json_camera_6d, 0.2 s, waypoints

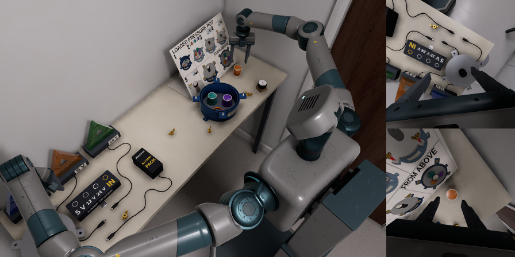R 250 -375 1633, 0 61 79, 100 3 -3, 68. L -483 270 1027, 0 60 80, -8 80 -59, 128. Base. Camera 1189, -1 -60 -80
{"right": {"position": [0.250, -0.375, 1.633], "rotation": [0.038, -0.793, 0.608, 0.999, 0.028, -0.026], "gripper": 0.068}, "left": {"position": [-0.483, 0.270, 1.027], "rotation": [0.997, 0.060, -0.050, -0.078, 0.800, -0.595], "gripper": 0.128}, "base": [0.000, 0.000, 0.000]}

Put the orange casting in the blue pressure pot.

{"right": {"position": [0.254, -0.370, 1.659], "rotation": [0.061, -0.797, 0.600, 0.998, 0.047, -0.040], "gripper": 0.068}, "left": {"position": [-0.483, 0.270, 1.027], "rotation": [0.997, 0.060, -0.051, -0.078, 0.800, -0.595], "gripper": 0.128}, "base": [0.000, 0.000, 0.000]}
